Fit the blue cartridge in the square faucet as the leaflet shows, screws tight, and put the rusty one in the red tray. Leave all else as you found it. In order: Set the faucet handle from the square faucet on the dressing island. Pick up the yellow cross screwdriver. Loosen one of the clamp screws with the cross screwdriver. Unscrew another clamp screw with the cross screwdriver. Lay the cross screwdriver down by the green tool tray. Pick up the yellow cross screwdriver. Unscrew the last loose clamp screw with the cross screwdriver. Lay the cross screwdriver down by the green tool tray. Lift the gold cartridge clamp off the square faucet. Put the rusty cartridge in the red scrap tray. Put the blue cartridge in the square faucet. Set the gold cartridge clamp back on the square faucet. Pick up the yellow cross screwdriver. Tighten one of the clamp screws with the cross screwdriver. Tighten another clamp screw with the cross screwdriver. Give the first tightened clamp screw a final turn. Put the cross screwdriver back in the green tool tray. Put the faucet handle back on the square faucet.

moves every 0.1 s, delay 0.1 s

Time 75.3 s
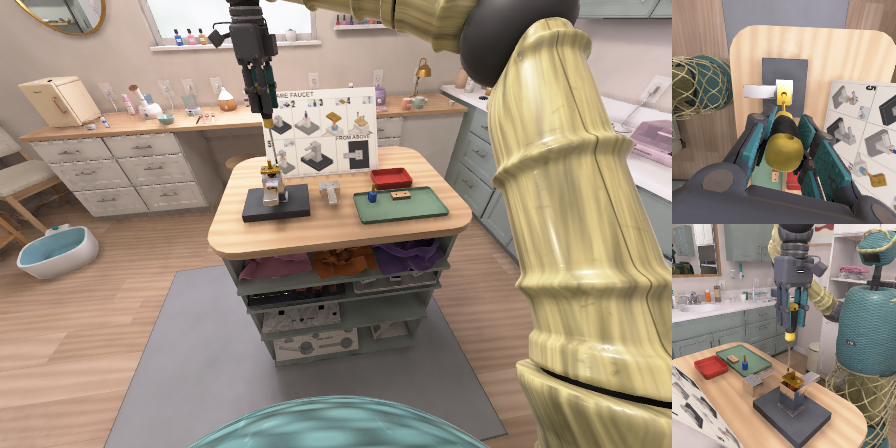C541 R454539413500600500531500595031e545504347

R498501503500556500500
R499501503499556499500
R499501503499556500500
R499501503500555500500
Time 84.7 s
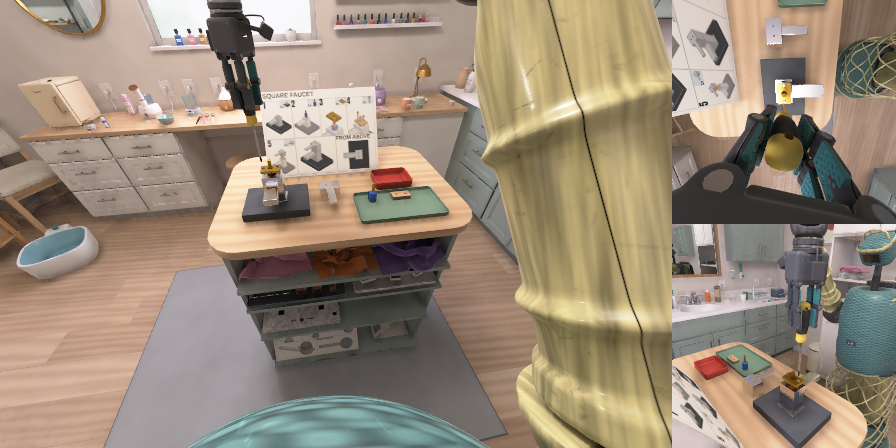C541 R445536411500600500481500402031e523486328

R499512502
R499510502
R499508502
R499507503500497500500
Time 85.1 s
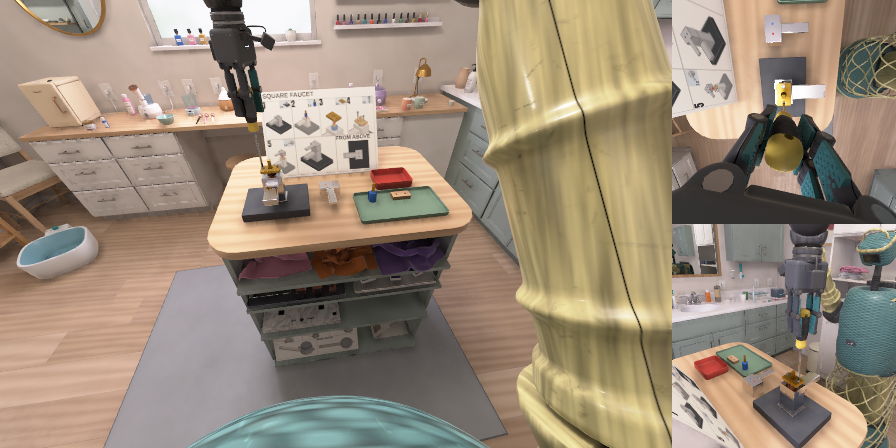C541 R445540411500600500481500402031e524486328

R498506503500478500500e540506514
R497505504500457500500e546514523
R498505505499446500500
R499504505499444501500
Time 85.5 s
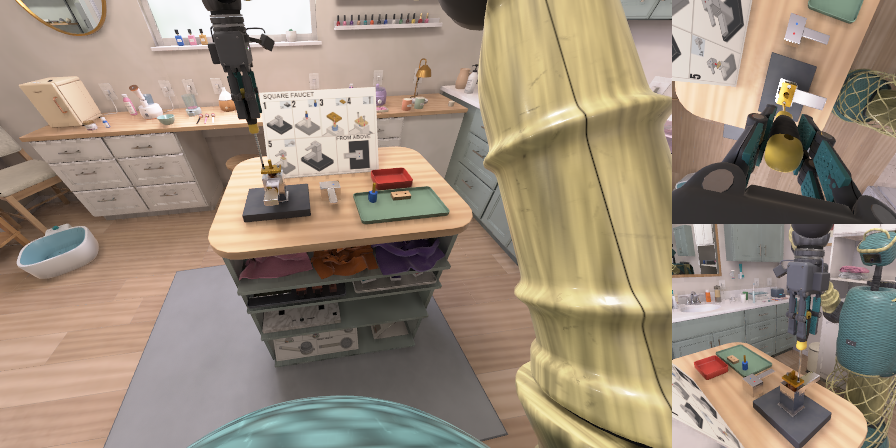C541 R444541411500600500533500406031e529492336

R497504503500443501500
R496504502500443500500
R496504502500448500500
R497504502500451501500e535507509
